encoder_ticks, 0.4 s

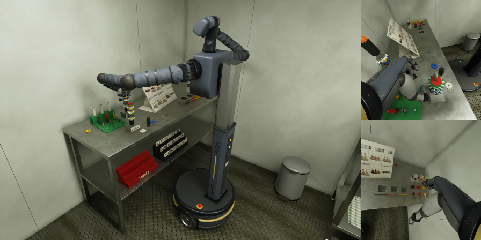R joints 113 98 -67 133 -95 108 -123, 332 -429 1281, 0 0 -100, 87 -50 0, 96, tips 15 -12 123, 21 106 124, 4 106 125, -13 107 122, -28 104 102. L joints 76 48 -83 57 127 -90 -64, 535 310 1032, -41 -8 -91, -20 98 0, 30, tips 15 -16 107, 16 -78 107, 6 -44 74, -10 -40 66, -21 -39 60. Torso joints 799. Base. Camera -647 1216 1613, 54 -71 -46, -79 -61 2
3328,3164,1284,3562,965,3277,652,96,15,-12,123,21,106,124,4,106,125,-13,107,122,-28,104,102,2918,2596,1104,2696,3493,1019,1316,30,15,-16,107,16,-78,107,6,-44,74,-10,-40,66,-21,-39,60,799,0,0,2048

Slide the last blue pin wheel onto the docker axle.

3328,3164,1285,3563,965,3277,653,96,15,-12,123,21,106,124,4,106,125,-13,107,122,-28,104,102,2922,2500,1081,2765,3462,1004,1271,30,15,-15,107,15,-78,107,6,-44,74,-10,-40,66,-21,-39,59,799,0,0,2048
